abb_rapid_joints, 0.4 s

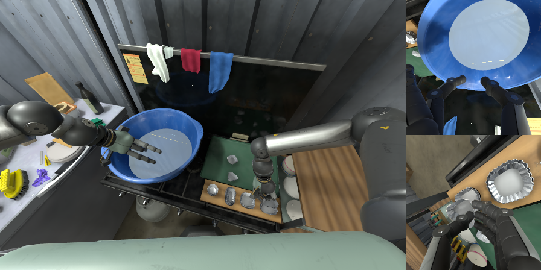R joints 86 41 -127 116 -76 -9 119, 309 -311 782, -28 -28 -92, 65 65 -40, 0, tips 0 -7 144, 23 6 146, 0 8 146, -23 5 146. L joints 106 77 -107 135 -59 -10 21, 474 252 1005, 41 -28 -87, 57 82 1, 27, tips 0 23 145, 23 -102 129, 0 -21 146, -23 -103 129. Torso joints 756. Base. Head -2 50. Camera 131 -2 1478, 64 -2 -77, -3 -100 0
T_ROB_R: MoveAbsJ [85.6,41.5,-127.0,115.5,-75.8,-8.9,119.0], vmax, fine, tool0;
T_ROB_R: g_MoveTo 0.0;
T_ROB_R: Set_thumb [0.0,-7.3,144.3];
T_ROB_R: Set_index [23.0,5.8,145.6];
T_ROB_R: Set_middle [0.0,7.8,146.4];
T_ROB_R: Set_ring [-23.0,5.0,145.9];
T_ROB_L: MoveAbsJ [106.4,76.7,-107.1,135.1,-58.8,-10.2,20.8], vmax, fine, tool0;
T_ROB_L: g_MoveTo 26.6;
T_ROB_L: Set_thumb [0.0,22.9,145.0];
T_ROB_L: Set_index [23.0,-102.4,129.1];
T_ROB_L: Set_middle [0.0,-21.4,146.4];
T_ROB_L: Set_ring [-23.0,-102.7,129.1];
Set_torso [756.2];
Set_base [0.0,0.0,0.0];
Set_head [-1.9,50.1];

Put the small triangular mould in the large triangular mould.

T_ROB_R: MoveAbsJ [84.9,42.4,-127.0,117.0,-76.2,-9.1,121.6], vmax, fine, tool0;
T_ROB_R: Set_thumb [0.0,4.3,138.4];
T_ROB_R: Set_index [23.0,0.7,143.5];
T_ROB_R: Set_middle [0.0,-0.2,143.2];
T_ROB_R: Set_ring [-23.0,-0.8,143.4];
T_ROB_L: MoveAbsJ [106.4,76.7,-107.1,135.0,-58.8,-10.2,20.8], vmax, fine, tool0;
T_ROB_L: g_MoveTo 26.9;
T_ROB_L: Set_index [23.0,-102.7,128.8];
T_ROB_L: Set_middle [0.0,-21.8,146.3];
T_ROB_L: Set_ring [-23.0,-102.8,129.3];
